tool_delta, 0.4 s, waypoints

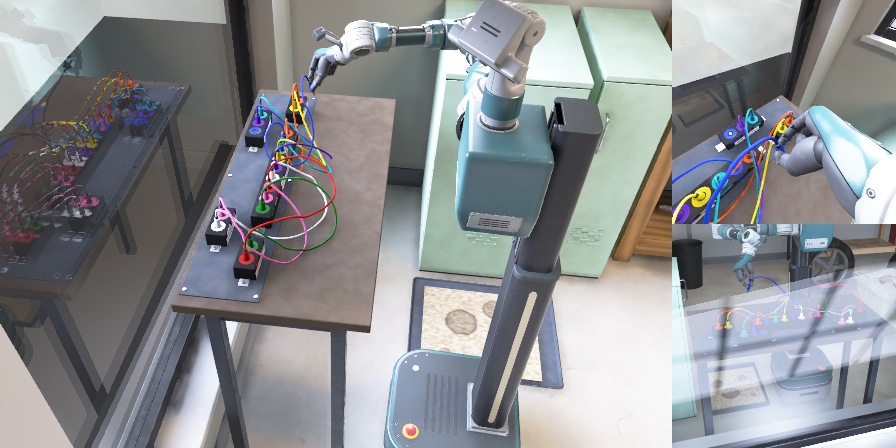R -62 918 1541, -41 90 -14, -31 1 95, 1, tips 14 36 123, 16 60 125, 7 45 63, -10 43 55, -22 42 50. Base. Camera 1120, 0 69 73, 100 0 0

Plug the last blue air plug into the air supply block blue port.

R609535536485527525499t503511496i501489496m500500500r500500500l500500500 B500500500
